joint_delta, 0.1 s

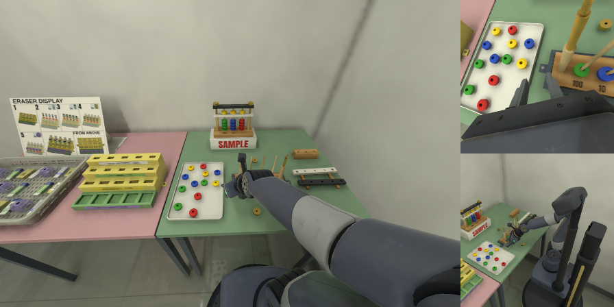R joints -19 -4 124 14 21 -19, 398 135 58, 58 29 -76, 45 -89 1, 37. Torso joints 304. Base. Camera 24 151 539, 76 -3 -65, -3 -100 0

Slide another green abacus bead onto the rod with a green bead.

R479560445630521325500 B500500500
